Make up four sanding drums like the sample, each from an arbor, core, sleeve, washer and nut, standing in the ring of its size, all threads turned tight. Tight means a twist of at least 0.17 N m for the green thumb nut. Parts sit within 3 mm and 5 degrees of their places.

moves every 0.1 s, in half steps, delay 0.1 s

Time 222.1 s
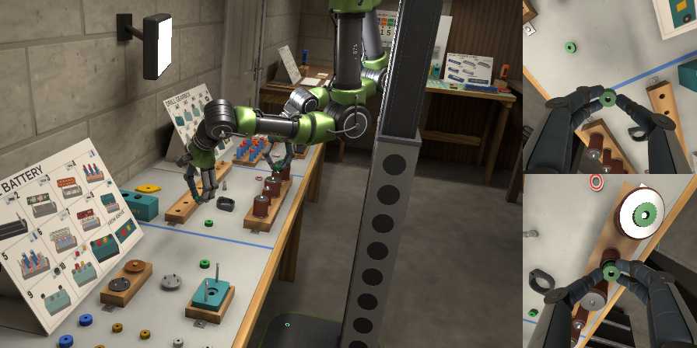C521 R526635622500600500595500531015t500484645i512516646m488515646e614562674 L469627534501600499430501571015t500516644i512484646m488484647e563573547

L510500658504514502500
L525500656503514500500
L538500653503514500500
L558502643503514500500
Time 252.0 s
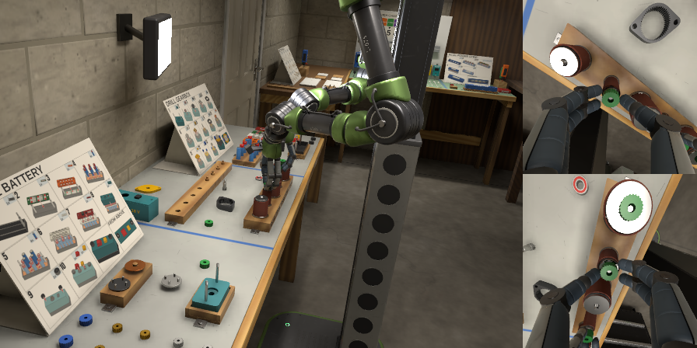C521 R526636622501600501597499523022t500480646i512519647m488518647e612563675 L517636583501600499461502592024t500523645i512482647m488481647e581561506

R498502501498550501500t500505499i500496499m500496499 L500502500501550502500t500496499i500502499m500502499
R500502503500584500500t500509497i500492498m500494498 L500502500500582500500t500498500i500502500m500502500
R498502501500610500500t500507497i500495498m500496498 L501502504500610500500t500496500
R498500501501632502500i500495499m500497499 L501500504502632499500t500498500i500502500m500502500
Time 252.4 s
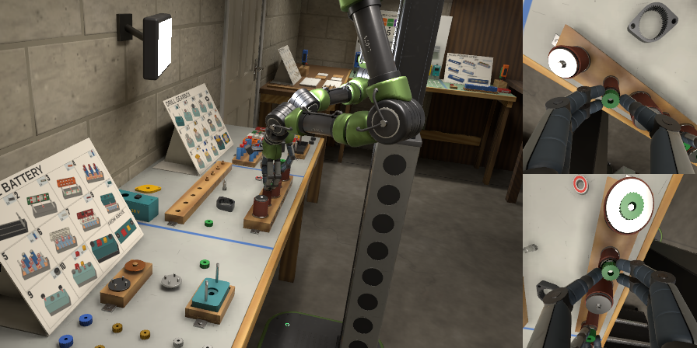C521 R526636622501600500600499507017t500482645i512517646m488515646e609563676 L517636583500600499476501597020t500521645i512485646m488484646e583561510

R498500501501646502500t500508497i500495498m500497499 L503498503503646500500t500493497i500505498m500505498
R498500501503654503500t500509497i500494498m500496499 L501498502503654497500t500488495i500509496m500509496
R501500502501656502500t500510496i500492497m500494498 L501498502503656497500t500488495i500510496
R501498502503652500500t500509497i500493498m500495498 L502498499500652497500t500491497i500507497m500506498
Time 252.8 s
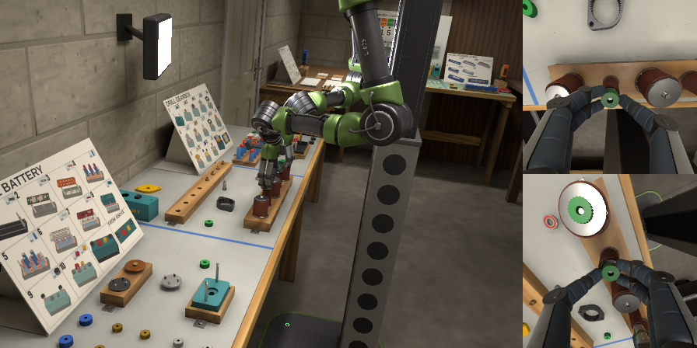C521 R526636622501600499579499439016t500483645i512516646m488515646e599568674 L517636583499600499546502589016t500519644i512486646m488486646e580566520

R503498500503614500500t500503499i500497499m500498499 L502496499500616497500t500497499i500503499m500502499
R503498500503564500500t500499500i500501500m500501500 L502496499500564497500t500501500i500499500m500499500
R502498499502490499500t500497500i500502500m500502500 L503496500499490498500t500503500i500498500m500498500
R502498499502424499500t500497500i500503500m500504500 L501496502499424498500t500503500i500497500m500497500
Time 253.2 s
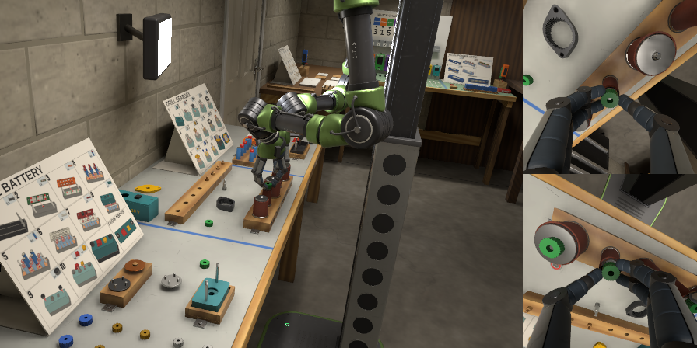C521 R526636623499600500524500403018t500481645i512517646m488516646e593571666 L517636583499600500591500541018t500520644i512485646m488485646e571570525

R502498499502378499500t500497500i500503500 L501496502499380498500
R502496499500356500500 L501496502500356500500m500498500
R500496500500348500500i500502500m500503500 L500496500501348502500t500499500i500496500m500496500
R499494498498346501500 L500496500501346502500t500500501m500496501
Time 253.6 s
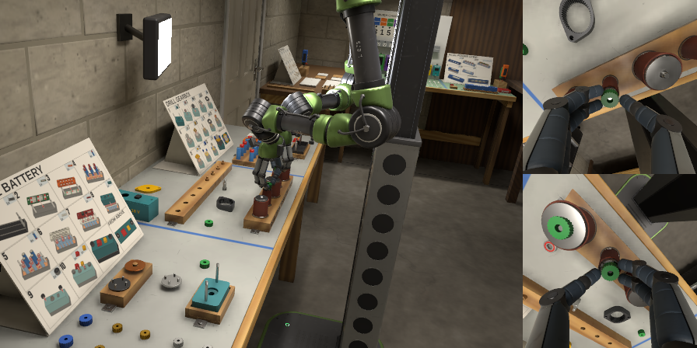C521 R526636622501600500567499426024t500478645i512520646m488519646e597569671 L517636584500600499562501579023t500523644i512482646m488483646e577567522

R499496498500356503500t500499500 L499496498501356502500
R500496497498372504500i500501500 L500496500503372503500m500498501
R497496497497388505500t500502501i500497500m500498501 L498498501504388505500t500498500i500502500m500503500
R496498498497420505500t500504501i500495500m500497501 L498498504505420503500t500498500i500504500m500505500
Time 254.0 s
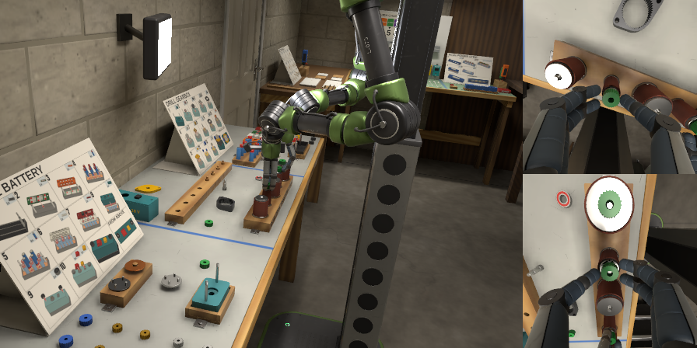C521 R527636622502600501600498493027t500477645i512521646m488521646e607565676 L517636583501600497489503599027t500523645i512479646m488479647e583562513

Rm500496500 L498500504t500501500
R496500498t500501500i500499500m500498500 Lt500501500i500504500m500504500
Rt500504498i500497499m500497499 Lt500498500i500500501m500501500
Rt500508497i500494498m500495498 Lt500493498i500502499m500503499
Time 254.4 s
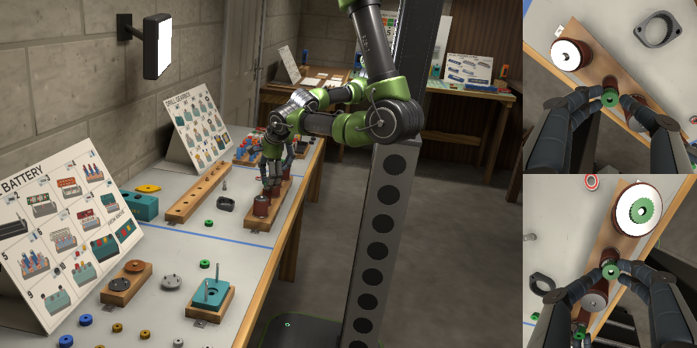C521 R526636622500600500596500528020t500481646i512519647m488518646e613563675 L517636584501600500456500590022t500523645i512483646m488484647e581560506

Rt500511496i500491497m500492497 Lt500488496i500506498m500507497
Rt500508497i500492498m500494498 Lt500489496i500507497m500508497
Lt500493498i500504499m500506498
R500500500500502500500 L500500500498502501500t500493498i500505498m500507497
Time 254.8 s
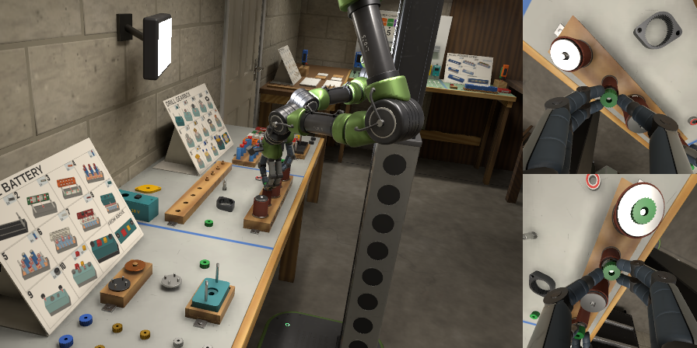C521 R526636622500600500596500528016t500484644i512517646m488516646e613563675 L517636584500600500456500590016t500518644i512484646m488484646e581560506

R501500502500526500500 L500500500498526501500
R501502502500556500500 L500502500498556501500m500507498
R501502502500584500500 L500502500500584500500
R500502503500612500500t500508497i500492497 L501502502502612499500t500492498m500507498
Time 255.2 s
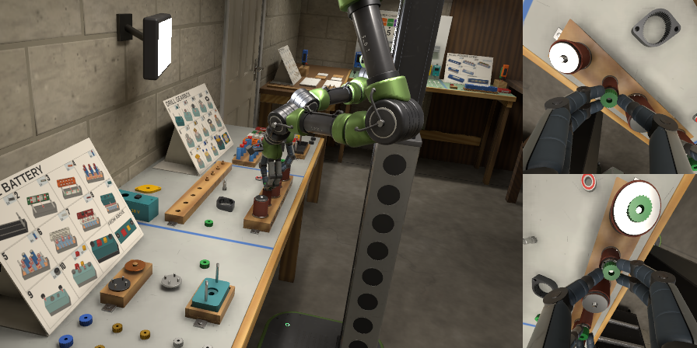C521 R526636622500600500599500513016t500483644i512517646m488515645e610563676 L517636583500600499470501595016t500518644i512485645m488485646e582561509

R498502501500632500500t500510496i500492497m500495498 L501500502502632499500t500490497i500506498m500508497
R498502501501648502500t500512496i500491497m500494498 L501500502503648497500t500489496i500507498m500509497
R498500501503654500500t500513495m500493498 L503500500503654497500t500488496i500508498
R501500502503656500500 L502500499502658496500m500510497
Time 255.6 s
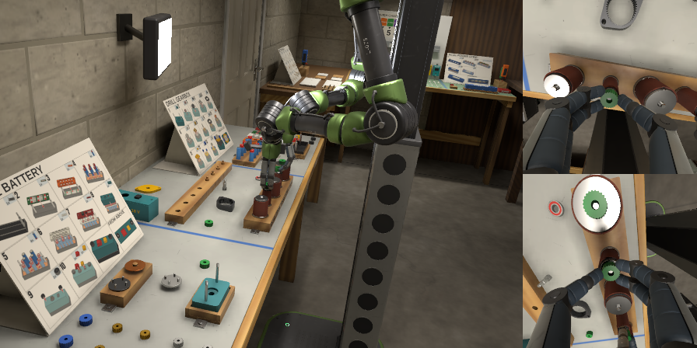C521 R526636622501600499590499457015t500483644i512516646m488515645e602566675 L517636584499600498526502596015t500518644i512485645m488485646e581564518

R501500502503652500500t500510497i500492498m500495499 L503500497500652497500t500491497i500506498m500508497
R503500500503616500500t500503499i500497499m500498499 L502500499500616497500t500497499i500502499m500503499
R503500500504566499500t500499500i500501500m500501500 L502500499500566497500t500501500i500499500m500499500
R502500499503492497500t500498500i500502500m500502500 L502500499500492497500t500502500i500498500m500498500
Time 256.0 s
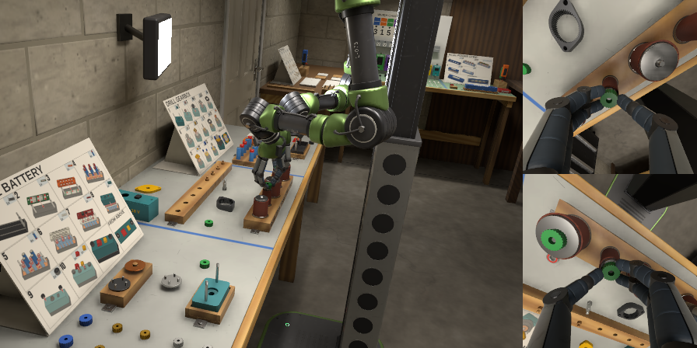C521 R526636623499600499529499404016t500483644i512517646m488515646e593571666 L517636584499600500589501545016t500518644i512484646m488485646e571570525

R502500499502426499500t500497500i500503500m500503500 L500500500499426498500t500503500i500497500m500497500
R502498499500380500500 L500498500499378498500
R502496499500356500500 L501496502500356500500
R500494500501348502500 L501494502501348502500
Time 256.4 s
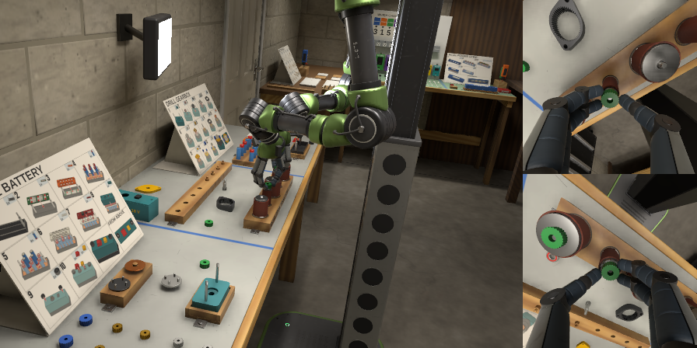C521 R526636622500600500551499414022t500480645i512519646m488517646e595570669 L517636584500600499576501565022t500521645i512482646m488482646e574569524

R500496500500346503500i500501500m500502500 L501496502501346502500
R499496498500356503500t500499500i500502500m500503500 L500496500501358502500i500498500m500497500
R499496498497372503500t500498501m500503501 L498496501503372503500
R497496497498388504500t500501501i500497500m500499501 L498496501504388505500t500499501i500502501m500503501
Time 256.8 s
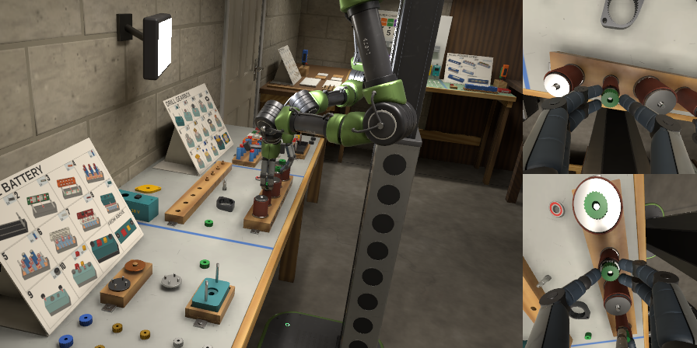C521 R527636622502600501599498485025t500479645i512521646m488520646e607564676 L517636583501600497497503600024t500522645i512481646m488480646e582562513

R496498498498420504500t500503501i500496500m500497501 L497498503505420503500t500500501m500504500
R496500498498456504500t500505500i500496500m500496500 L498500504505458503500t500502501i500504501m500505500
R497502500497508503500t500501500i500500501m500499500 L500502503503508503500t500498500i500501500m500502500
R500502500498550501500t500504498i500497499m500497499 L501502502501550502500t500493498i500504499m500504499
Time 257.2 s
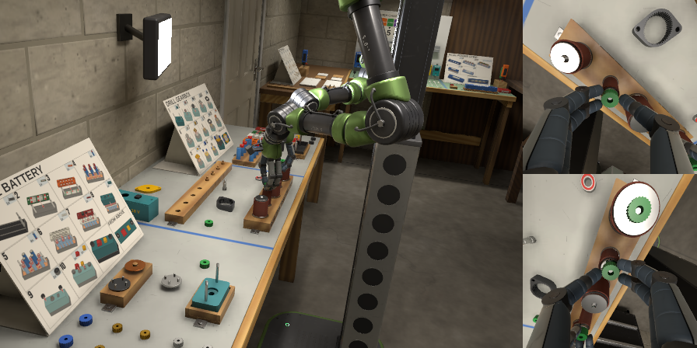C521 R526636622500600501597499526020t500481646i512519647m488518647e612563675 L517636584501600500458501591022t500522646i512483647m488483647e581561506

R500502503498584501500t500507497i500494498m500495498 L501502502500582500500t500488496i500507497m500508497
R500502503500610500500t500506498i500495498 L500502503500610500500t500488496i500508497m500509497
R498500504501632502500t500506498i500495499 L500500503502632499500t500488496i500508497m500509497
R500500503501646502500t500508497i500494498m500496499 L501500502502646499500m500510496
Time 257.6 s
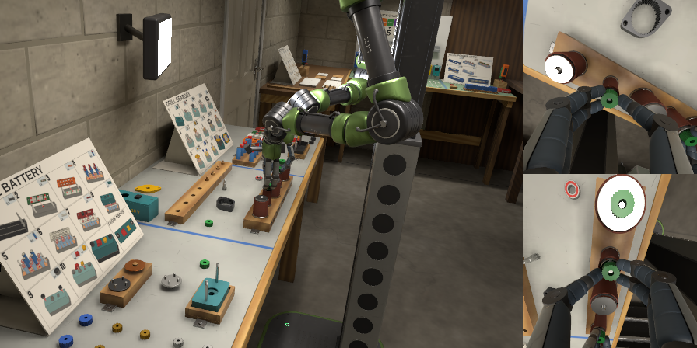C521 R526636622501600499600499492017t500482645i512517646m488515645e607564677 L517636583500600498490502599016t500518645i512485646m488485646e583562512

R498500501503654503500t500509497i500494498 L501500502503654497500t500488496
R500500500501656502500t500510497i500493498m500494499 L503500500503656497500
R501500502503652500500t500508497i500494498m500495498 L503498500502652496500t500491497i500506498m500508498
R503498500502614499500t500503499i500497499m500498499 L502498499500616497500t500497499i500502499m500503499
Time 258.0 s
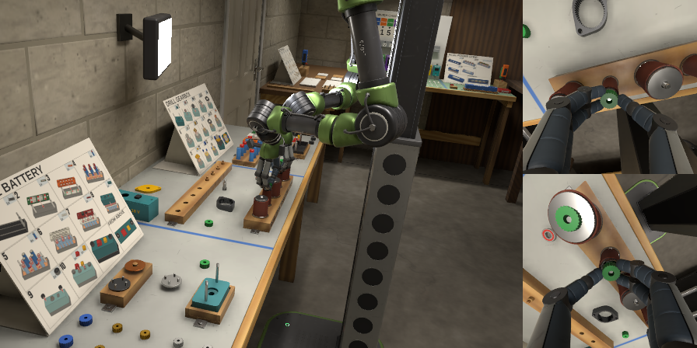C521 R526636623500600499557499418016t500483645i512517646m488515646e595570669 L517636584498600500570501571015t500518644i512486646m488485646e574568523

R503498500503564497500t500499500i500501500m500501500 L502498499499566496500t500501500i500499500m500499500
R502498499502490499500t500498500i500502500m500502500 L502498499499492498500t500502500i500498500m500498500
R500498497502426499500t500497500i500503500m500503500 L503498500499426498500t500503500i500497500m500497500
R500498497500378500500 L503498500499378498500i500497500m500497500
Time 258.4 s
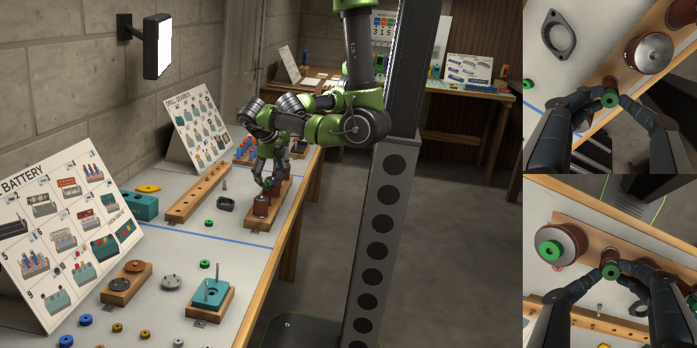C521 R526636623500600500526500403019t500481645i512519646m488516646e593571666 L517636584500600500591500542019t500520645i512484646m488484646e570570525

R502496499501356502500 L501496502500356500500
R500496500501346502500t500499500i500501500m500503500 L500496500500348500500i500497500m500497500
R500494500500346503500t500498500i500501500 L500494500501346502500i500497500m500497500
R499496498500356503500t500498501m500503501 L499496498501356502500
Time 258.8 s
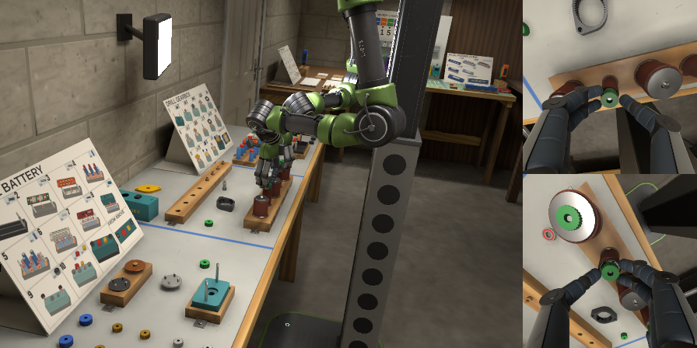C521 R526636622502600500586499449024t500479645i512521646m488519646e601567675 L517636584500600498535502594024t500522645i512481646m488480646e581565518

R499496498497372503500i500501500 L500496500503372503500t500501501i500498501
R497496497498388504500t500502501i500497500m500499501 L498498501504388505500t500498501i500502501m500503501
R496498498497420505500t500505500i500495500m500496500 L498498504504420505500t500496500i500504500m500504500
R496500498497456505500t500505500m500495500 L498500504505458503500t500495500i500505500m500505500
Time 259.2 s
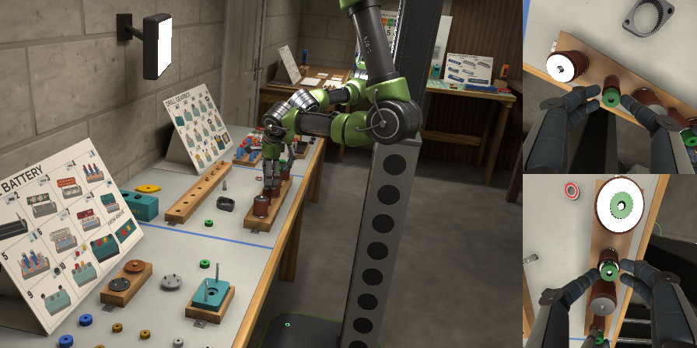C521 R527636622502600501600498508027t500477646i512521646m488521647e609564676 L517636583501600497475503597026t500523646i512479647m488479646e582561510

R497502500497508503500t500503500i500499500m500498500 L498502501503508503500t500498500i500501500m500501500
R500502500498550501500t500503498i500498499m500499499 L500502500501550502500t500495498i500502499m500503499
R498502501500584500500t500506497i500495498m500497498 L500502500500582500500t500491496i500506498m500506498
R498502501500610500500t500505498i500496499m500497499 L501502502500610500500t500487494i500509496m500509496
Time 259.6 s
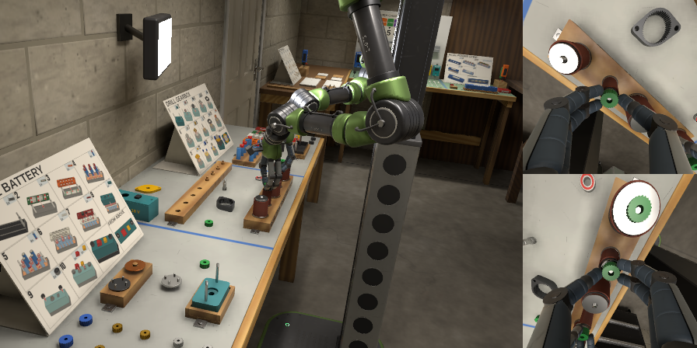C521 R526636622501600500598499518019t500481646i512518646m488517646e611563675 L517636583500600499466501594020t500520646i512483646m488483647e582561507

R498500501501632502500 L503500503502632499500t500488495i500507497
R498500501501646502500t500506498i500496499m500497499 L503500500502648499500t500487496i500507498m500510497
R500498500503654503500t500508498i500495499m500495499 L503498500503656497500t500488496
R500500500501656502500t500509497i500494498m500494498 L502498499503658497500
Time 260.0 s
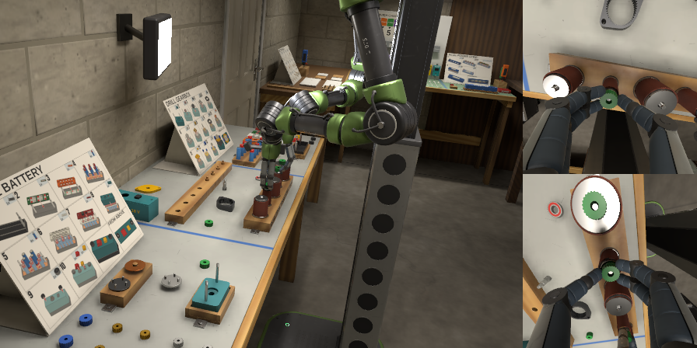C521 R526636623501600499590499457017t500482645i512516646m488516646e602566675 L517636584499600498526502596016t500517644i512486645m488484646e581564518

R500498500503652500500t500507498i500495499m500495499 L502500499502652496500t500491497i500506498m500508498
R500498500503614500500t500502499i500498499m500498499 L502498499500616497500t500496499i500502499m500503499
R500498500504564499500t500499500i500501500m500501500 L502498499499566496500t500501500i500499500m500499500
R502498499502490499500t500498500i500502500m500502500 L502498499500492497500t500502500i500498500m500498500
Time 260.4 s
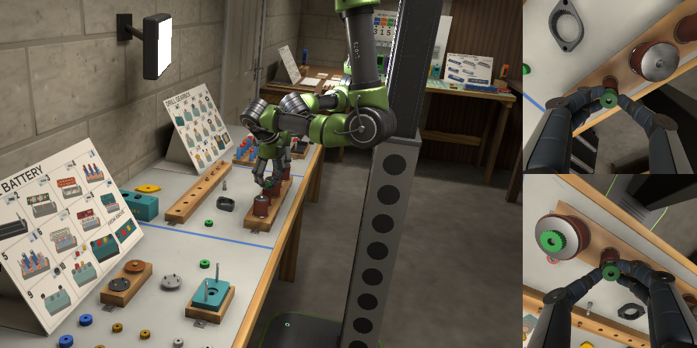C521 R526636623499600499533499406017t500483645i512516646m488516646e593571667 L517636584498600500587501550016t500518645i512485645m488484646e572569525

R500498497502426499500t500497500i500503500m500503500 L501498502500426497500t500503500i500497500m500497500
R502498499500378500500 L501498502500380500500
R502496499500356500500 L501496502500356500500
R502496499500346500500i500501500m500501500 L501496502500348500500
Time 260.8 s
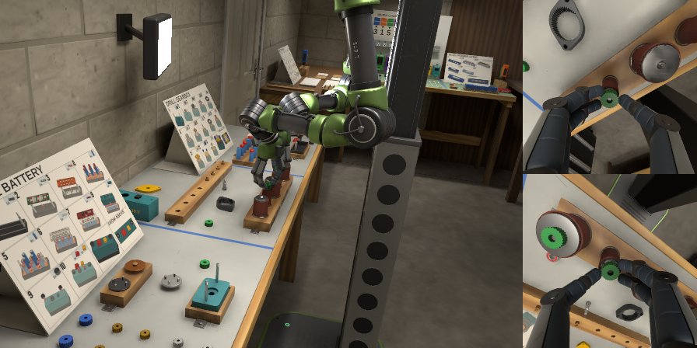C521 R526636622500600500551500414022t500479645i512519646m488519646e595570669 L517636584500600499576501565022t500521645i512483645m488481646e574569524

R500494497498346501500t500499500i500502500m500502500 L500496500501346502500i500498500m500498500
R499496498500356503500t500498500 L500496500501358502500
R499496498498372504500 L499496498503372503500t500501500i500497501
R499496498498388504500t500502501i500498501m500498501 L498496501504388505500t500498501i500501501m500503500
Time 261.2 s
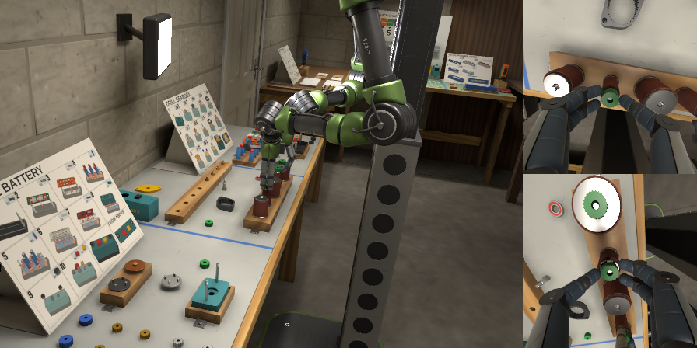C521 R527636622502600500597498477025t500478645i512521646m488520646e604566676 L517636584501600497506503600024t500521645i512481646m488479646e582563515

R496498498497420505500t500503501i500496501m500497501 L497498503504420505500t500497501i500503501m500504500
R496500498t500504500i500496500 Lt500496500i500504500m500504500
Ri500498500 L498500504t500499500i500501500m500499500
Rt500504499i500496499m500497499 Lt500496498i500502499m500502499
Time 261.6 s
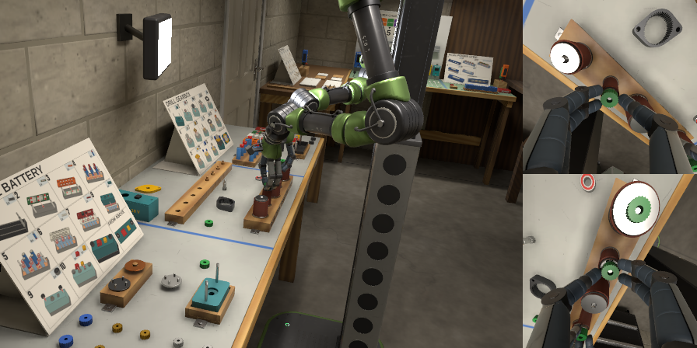C521 R526636622500600501597499525021t500480646i512519647m488518647e612563675 L517636583501600499458501591020t500520646i512482647m488482646e581561506

Rt500508497i500493498m500494498 L501500502501498502500t500491497i500505498m500506498
Rt500509496i500492497m500493497 L500500500t500488495i500509497m500510497
Rt500507498i500493498m500495499 Lt500489496
Rt500507497i500492497m500494498 Li500509497m500509497
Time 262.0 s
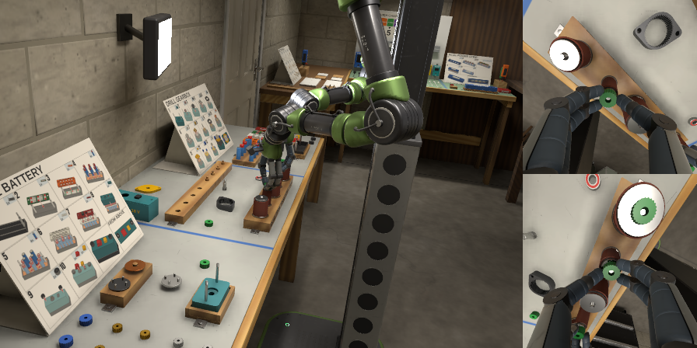C521 R526636622500600500596500528016t500484644i512517646m488516646e613563674 L517636584500600500456500590016t500516644i512484646m488483646e580560505

Rt500507498 Lm500509497
hold
R500500500500514500500 L500500500500514500500t500489496i500509497m500510497
R501500502502542499500 L502502499499542498500
R500502500502570499500 L502502499499570498500
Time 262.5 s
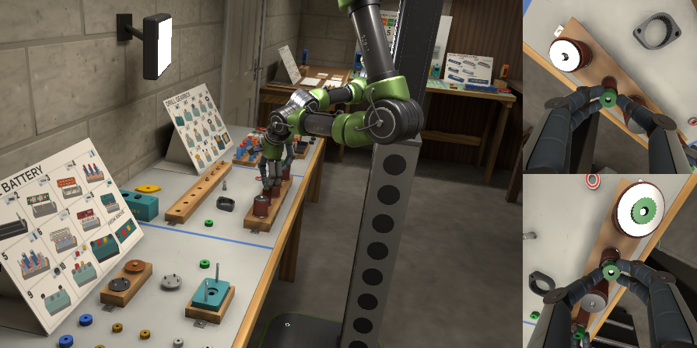C521 R526636622500600500597500525016t500483645i512517646m488516646e612563675 L517636584500600500458500591015t500516644i512484646m488483646e581561507

R498502501500598500500 L503502500500598500500
R498502501500622500500t500509497 L501502502502622499500
R500500503501640502500t500511496i500492497m500494498 L503502503502640499500
R500500503501650502500t500512495i500491497m500493498 L501500502503652497500
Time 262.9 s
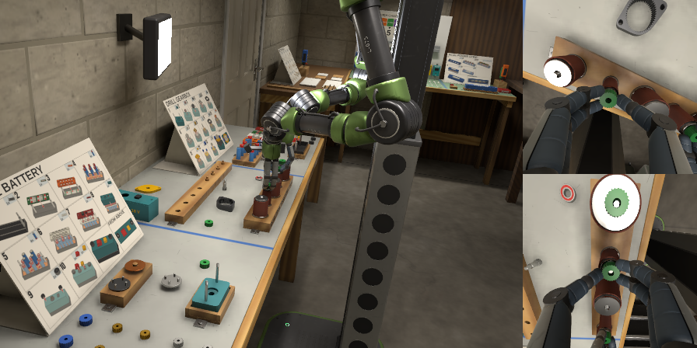C521 R526636622501600499599499484016t500483645i512516646m488515646e606565677 L517636584500600498498502600015t500517644i512484646m488484646e583562513

R501500502503656500500 L503500500503656497500
R501500502503658500500 L502500499502658496500
R503500500504636499500t500506498i500495499m500496499 L503500497500636497500t500494498i500505498m500505498
R503500500504592499500t500501500i500499500m500499500 L502500499499594496500t500499500i500501500m500501500
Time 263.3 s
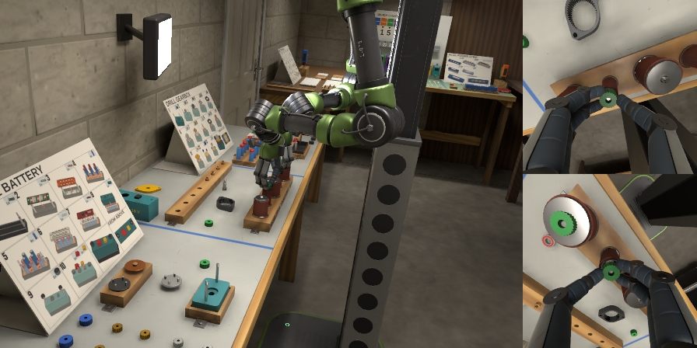C521 R526636623500600498558499418015t500484644i512516646m488515646e596569670 L517636584498600500570501571015t500516644i512484646m488484646e576568523

R502500499503528497500t500498500i500501500m500501500 L502500499500530497500t500501500i500499500m500499500
R502500499502456499500t500497500i500502500m500503500 L500500500500456497500t500502500i500497500m500497500
R502498499500400500500t500497500i500503500m500503500 L502500499499400498500t500502500i500497500m500497500
R502496499500366500500m500503500 L501498502500366500500
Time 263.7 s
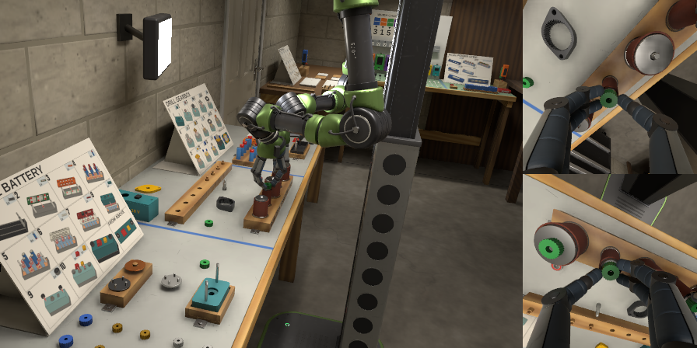C521 R526636623500600500530500405019t500481645i512518646m488516646e593571666 L517636584500600500589500546019t500519645i512483646m488482646e571570525

R502496499500352500500 L501496502500352500500t500501500
R500496500501346502500m500502500 L501494502501346502500m500499500
R500496500500352503500t500499500i500501500m500502500 L500494500501350502500
R499496498500366503500m500502500 L500496500503366503500
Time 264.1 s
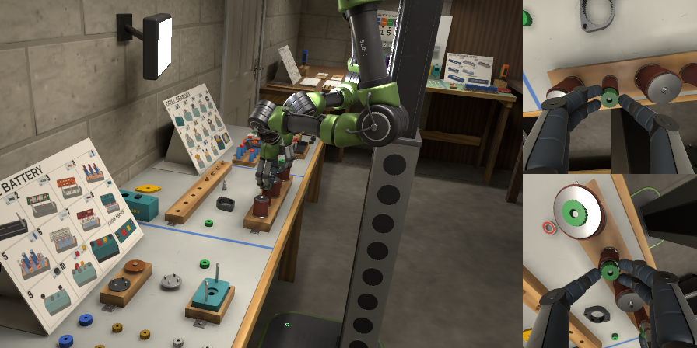C521 R526636622502600500586498449024t500479645i512520646m488519646e600567674 L517636584500600498535502593023t500521645i512481646m488480646e580565519

R499496498498380504500t500498500i500502500 L498496501503382503500
R497496497498402504500t500503501i500495500m500496501 L497498503504404505500t500496501i500504501m500504501
R496498498498436504500i500495500m500496501 L498498504505436503500t500501501
R496500498497478503500m500496500 L500502503503476503500m500504500
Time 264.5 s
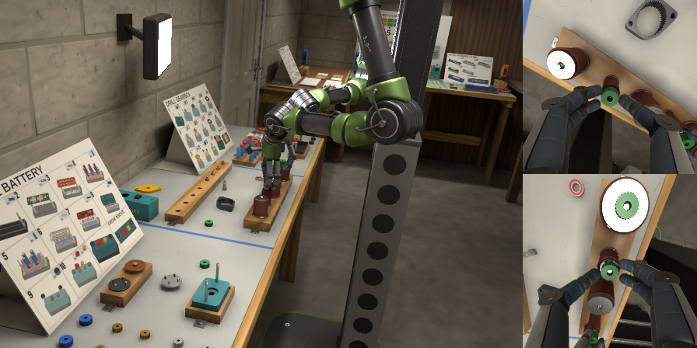C521 R527636622502600501599498514025t500478645i512521647m488520646e610563676 L517636583501600498469502595022t500520645i512481646m488480646e582561509

R498502501498526501500t500501500i500499500 L501502502501524502500t500497499i500501499m500501499
R500504503498562501500t500505498i500496498m500496498 L500504500500562500500t500489497i500506498m500506498
R498504501498590501500i500495498 L501502502500590500500t500485495i500509496m500508497
R497502503500616503500t500505498 L500502503502616499500i500510496m500509497
